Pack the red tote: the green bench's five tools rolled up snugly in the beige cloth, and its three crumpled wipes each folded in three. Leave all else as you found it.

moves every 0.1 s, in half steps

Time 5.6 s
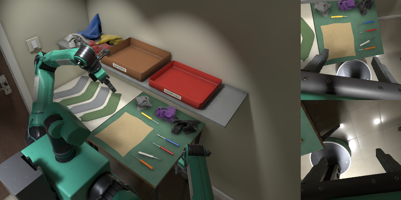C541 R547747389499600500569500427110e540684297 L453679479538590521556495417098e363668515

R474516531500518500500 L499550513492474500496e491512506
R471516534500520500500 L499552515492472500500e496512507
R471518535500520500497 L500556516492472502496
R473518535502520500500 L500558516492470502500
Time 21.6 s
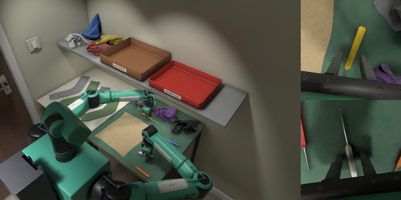C541 R504797457500600499465500406040e562748385 L504797540500600500555500583039e413737521

hold
R500498500500500500495 L498498499500500500495
R500498500
L500498498500500500495
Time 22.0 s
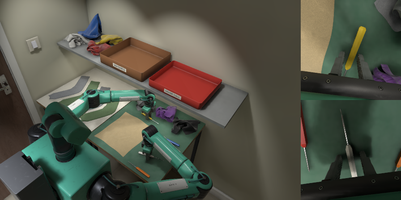C541 R504797457500600499466499406040e562748385 L504798540500600500555500584029e413737521

R498498499
R498498499502500500495 L498496499500500500495
hold
R498498499500500500495 L498498500500500500495
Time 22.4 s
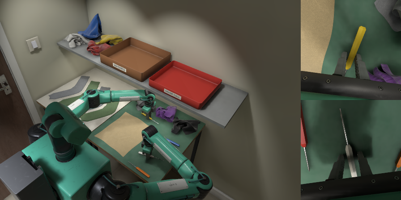C541 R504797457500600500466500406030e562748384 L504797540500600500555500584019e413737521

hold
R500500500500500500495 L498498499500500500495
hold
R498498499500500500495 L498498499500500500495
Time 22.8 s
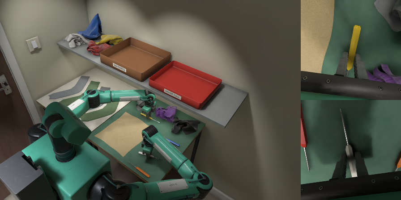C541 R504797457500600500466500406020e562748384 L504797540500600500555500584015e413737521

hold
R498498499500500500495
hold
R500498498500500500495
hold
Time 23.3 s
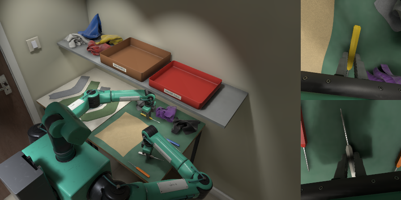C541 R504797457500600500466500406015e562748384 L504797540500600500555500584015e413737521

R498498500500500500504
R498498500
hold
hold
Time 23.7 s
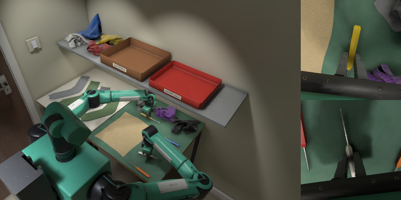C541 R504797457500600500466500406015e562748384 L504797540500600500555500584015e413737521

L490482492500502500500
L482466484
L475468479500502498500
L469482474500504500500
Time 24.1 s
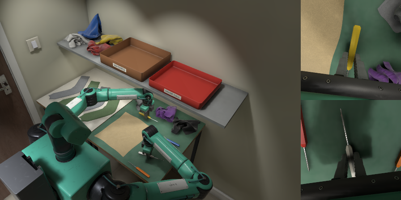C541 R504797457500600500466500406015e562748384 L500792537500600500556500583015e408735523

L464492467
L458496463500502500500
L451498458
L446498453
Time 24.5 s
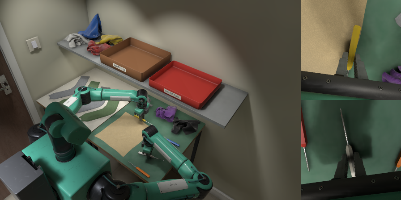C541 R504797457500600500466500406015e562748384 L491792528500600501557499582015e399735526

L443498450498502500500
L440498446
L440498444500502500500
L440498444
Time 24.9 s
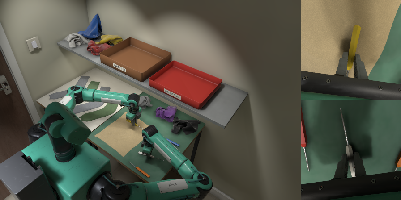C541 R504797457500600500466500406015e562748384 L478791516501600501559499581015e387736529

L442498446499502502500
L446498447499502502500
L452500452500502500500
L457500457500502500500
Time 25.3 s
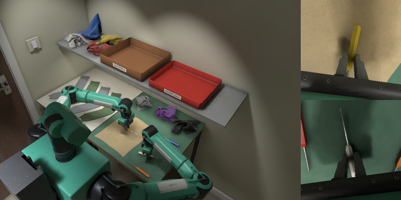C541 R504797457500600500466500406015e562748384 L467792506500600501560499580015e378737530

L462502462
L467506467
L475518473
L480528478
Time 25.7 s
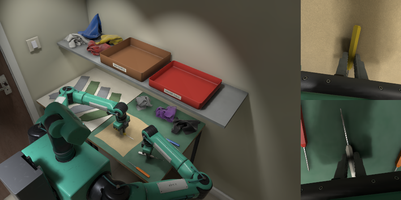C541 R504797457500600500466500406015e562748384 L460795499500600500560500580015e373738530

L489520486500502500500
hold
hold
hold
L498498499500500500510
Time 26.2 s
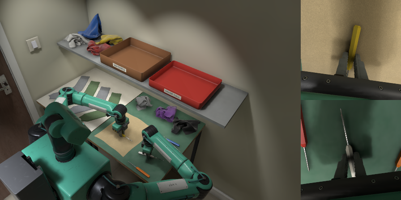C541 R504797457500600500466500406015e562748384 L459796498500600500561500579015e372740530

hold
hold
hold
hold
hold
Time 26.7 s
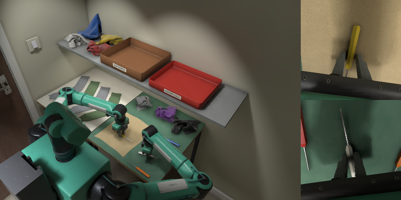C541 R504797457500600500466500406015e562748384 L459796498500600500561500579025e372740530

L500472500
L500448500
L498450499500506500500
L494464499500512500503
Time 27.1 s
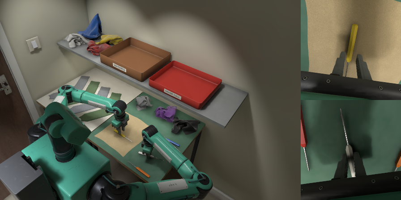C541 R504797457500600500466500406015e562748384 L459788498500600500563500578025e372736530

L486472503500518500500
L475478506500524500500
L460482512500528500500
L448482516500530500503
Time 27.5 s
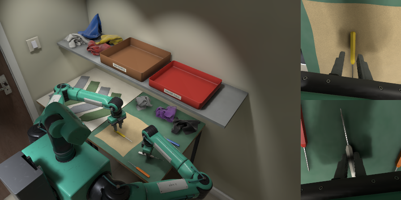C541 R504797457500600500466500406015e562748384 L453783500500600500577500564031e366734531

L439484519500530500500
L431488520500532500503
L429490523500534502500
L431490520500534502500
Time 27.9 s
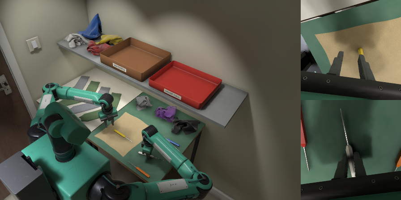C541 R504797457500600500466500406015e562748384 L438781505500600500590500543034e350732529

L436490517500534500500
L444492513500534500503
L451494511500536502500
L455494509500536502500e453490484
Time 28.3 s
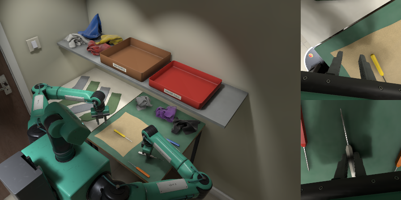C541 R504797457500600500466500406015e562748384 L426780509500600500598500518037e336730525

L457494508500536500500e453486482
L456494506500534500503
L458494506500534502500
L462494505502534501500
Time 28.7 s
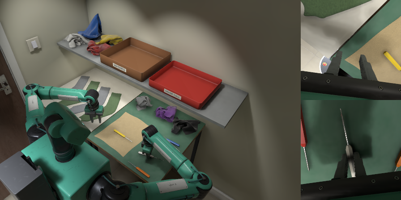C541 R504797457500600500466500406015e562748384 L417778511500600500600500491040e325728521

L464494502502534500500
L466494502500532500503
L467496501500530500500
L469498499500530500500
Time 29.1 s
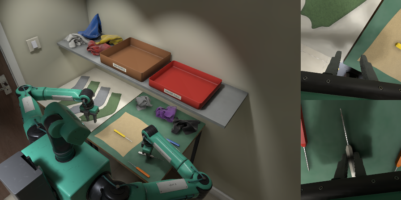C541 R504797457500600500466500406015e562748384 L409778511501600500594499467043e317727516

L473498498500530502500
L477496497500528502500
L479496497500524500500
L481498496500522500503
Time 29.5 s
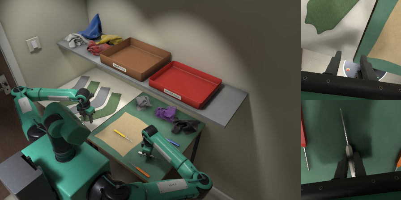C541 R504797457500600500466500406015e562748384 L404778511500600500586500449044e311727512

L483498496500522500500
L486498495500518500500
L493498496500510500500
hold
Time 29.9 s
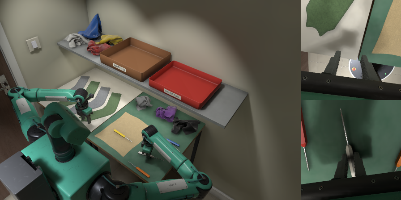C541 R504797457500600500466500406015e562749384 L401778511500600500580499440046e308726510

hold
hold
hold
R498476500500502500500
R495456503500504500500
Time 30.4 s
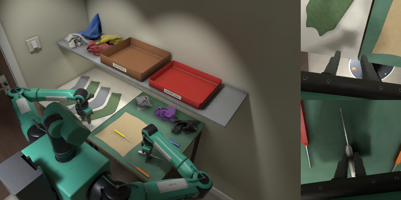C541 R504794458500600500465500406015e562748385 L402778511500600500580500440046e308726510

R488462511500506500500
R484480518500508500500
R474490531500510500500
R466492541500512500500
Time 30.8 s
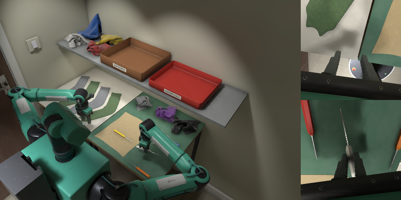C541 R499790463500600499459499409015e560746392 L402778511500600500580500440046e308726510

R457492553502512500500
R449494563502512500500
R442494569500512500500
R437494574500512500500
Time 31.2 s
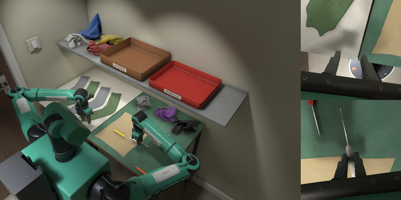C541 R487789478500600499450499413015e551746408 L402778511500600500580500440046e308726510

R437496574502512500500
R438498570502512500500
R443498563502510501500
R447500556502508501500
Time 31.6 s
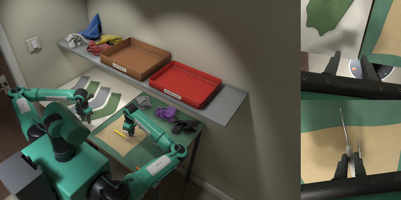C541 R474789493500600499443499418015e539745424 L401778511500600500580500440046e309726510

R451504546502508500500
R456508539502506500500
R461512534
R468512528500502500500
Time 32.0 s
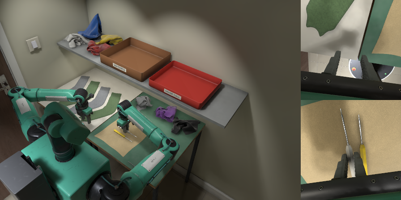C541 R465791502500600499440500420015e528745433 L402778511500600500580500440046e309726510

R481506517500502500500
hold
hold
R501498496
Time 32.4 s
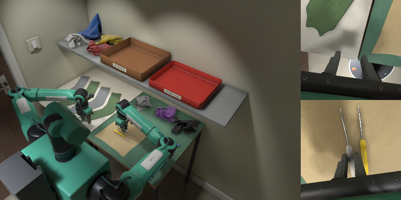C541 R463792504500600499440500420015e526746435 L402778511500600500580500440046e309726510

hold
hold
R501498498
R503498495
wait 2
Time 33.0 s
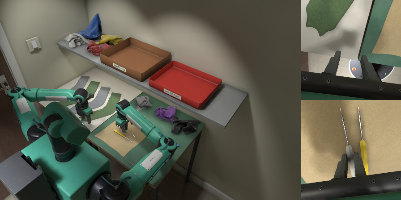C541 R463792503500600499440500420015e526746435 L402778511500600500580500440046e309726510

hold
R500508498
R497516497
R497520497
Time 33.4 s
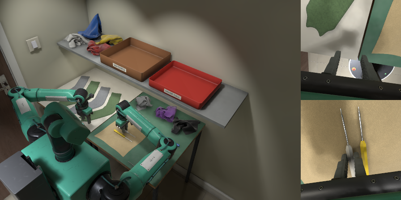C541 R463794503500600499440500420015e526747435 L402778511500600500580500440046e309726510

R497518497
R499510496
hold
hold
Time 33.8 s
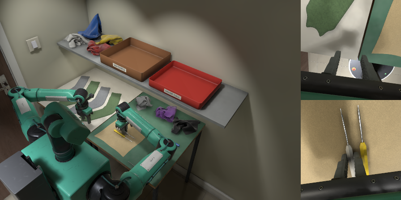C541 R463797503500600499440500420015e526748434 L402778511500600500580500440046e309726510

hold
R500498498500500500510
R500498498500500500504
hold
hold
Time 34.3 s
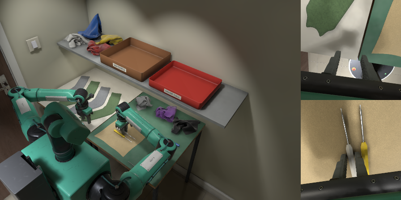C541 R463797503500600499440499420019e525748435 L402778511500600500580500440046e309726510

hold
hold
R501476498
R501454498
R501456496 L500496498
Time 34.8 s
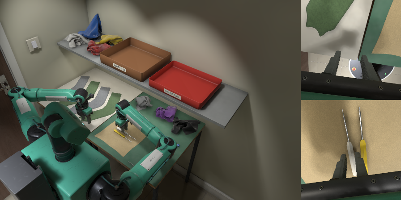C541 R463791503500600499440500420019e526746435 L402778511500600500580500440046e309726510

R504470491500500500503
R508482484
R512486474500500500503
R518488461
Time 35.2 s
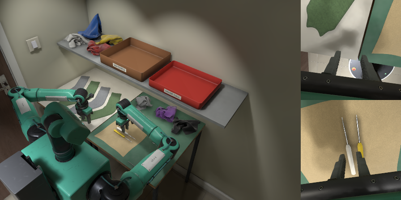C541 R465787499500600499440500420024e529744433 L401777511500600500580499440046e309726510

R523490447
R528492434e550494458
R533492422500500500505e556480452
R537494413e560484443
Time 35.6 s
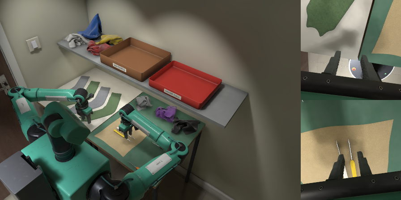C541 R472785484500600500440500420029e539742425 L401778511500600500580499440046e308726510

R538496407500500500503
R539496404
R539496404
R536496407
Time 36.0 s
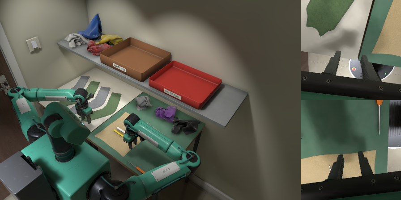C541 R480785464500600500440500420032e552741409 L402777511500600500580499440046e308726510

R533498414498500500503
R529502423
R525504430500502500500
R520510436
